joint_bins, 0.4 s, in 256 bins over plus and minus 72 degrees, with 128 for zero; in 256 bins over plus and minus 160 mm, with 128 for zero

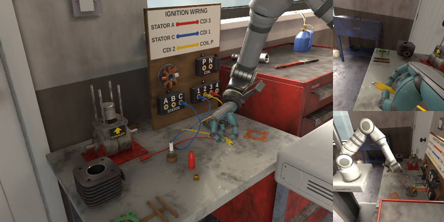R joints -29 42 -30 118 -106 -74 71, 333 154 82, -54 22 -81, 36 93 1, 2, tips 15 29 90, 17 48 92, 6 38 52. Torso joints 586. Base. Camera -74 629 440, 75 -53 -39, -59 -81 -5

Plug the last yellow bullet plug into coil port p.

131 107 127 149 176 148 127 0 129 130 127 129 126 127 128 128 128 128 128 128 128
